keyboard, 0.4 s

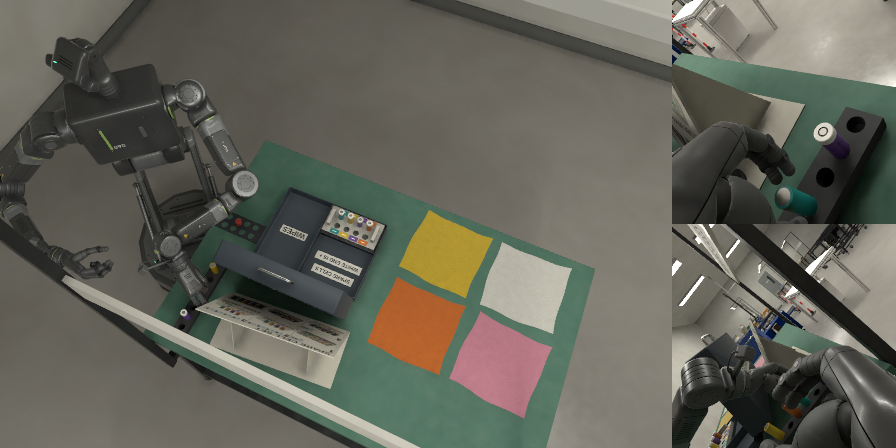R -743 1575 671, 92 0 39, 39 0 -92, 36, tips 15 21 124, 24 72 125, 6 72 125, -10 40 66, -21 39 60. L -480 1694 588, 0 100 0, -60 0 80, 38, tips 15 -21 124, 23 -73 126, 6 -73 125, -10 -40 66, -21 -39 60. Base. Camera 2564, -1 90 45, 100 1 0

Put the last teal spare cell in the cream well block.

R> x1 L> d1 w2
